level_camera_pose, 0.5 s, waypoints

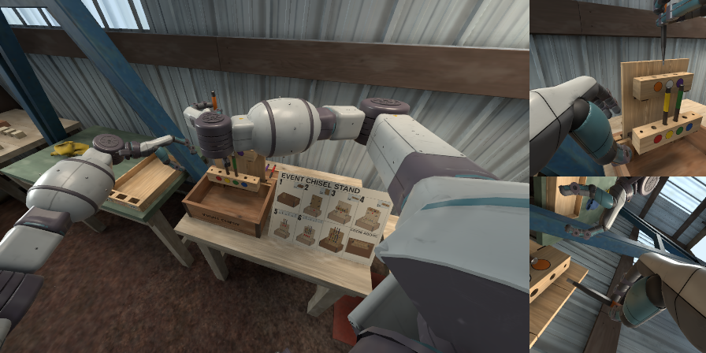R -176 261 601, 23 10 97, -97 0 23, 8, tips 22 42 154, 30 70 155, 6 72 154. L -336 475 601, 63 77 5, -37 36 -86, 69, tips 21 -13 153, 30 -102 154, 6 -103 154. Base. Head -32 44. Camera 734, 0 69 72, 100 0 0
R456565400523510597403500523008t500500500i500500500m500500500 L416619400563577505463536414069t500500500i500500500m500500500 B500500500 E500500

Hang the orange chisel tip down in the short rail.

R457570404523503597403501523000t501508498i500494498m500497499 Lm500499500
